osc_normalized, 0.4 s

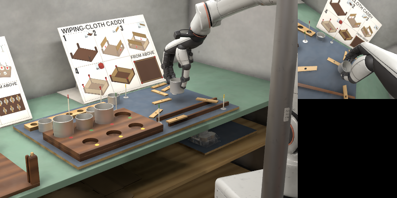R 607 123 891, 1 0 -100, 97 23 1, 45, tips 22 33 177, 33 100 178, 9 99 178, -14 58 84, -30 58 76. Base. Camera -908 773 1413, 89 -32 -34, -34 -94 -1

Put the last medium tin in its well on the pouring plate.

[-0.243, 0.523, 0.050, 0.004, 0.006, 0.075, 0.56, 0.000, 0.000, 0.000, 0.000, 0.000, 0.000, 0.000, 0.000, 0.000, 0.000, 0.001, -0.014, -0.005, 0.008, -0.021, 0.000, 0.000, 0.000]
